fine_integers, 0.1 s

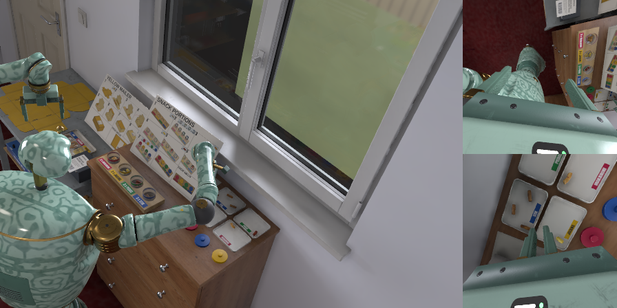R 552 -446 1048, 8 -32 -94, -99 -15 -4, 15. L 339 175 1331, 0 0 -100, 61 -79 0, 110. Base. Camera -742 -743 2404, 74 15 -65, 32 -93 16
55237,-44635,104825,22092,-19133,4106,1456,33903,17512,133125,29719,10125,-18,11000,0,0,0

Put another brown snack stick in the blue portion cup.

57158,-49831,103129,22644,-17348,4892,1456,33920,17524,133118,29723,10127,-26,11000,-1,-5,0
